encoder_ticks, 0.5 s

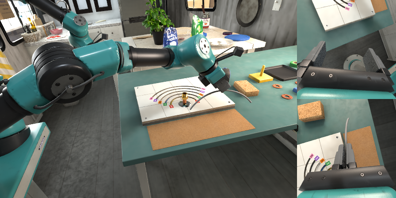R joints -17 67 46 -49 44 -131, 936 -68 1011, 61 -10 -78, -16 -99 0, 5. L joints 0 10 121 31 20 115, 520 254 1049, 51 -46 -73, -56 -82 12, 94. Camera 572 -525 1327, 14 83 -54, 97 -23 -10
1851,2812,2571,1488,2552,559,5,2050,2165,3426,2406,2278,3361,94

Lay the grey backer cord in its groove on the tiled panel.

1775,2765,2694,1437,2540,659,7,2050,2165,3426,2405,2277,3362,94
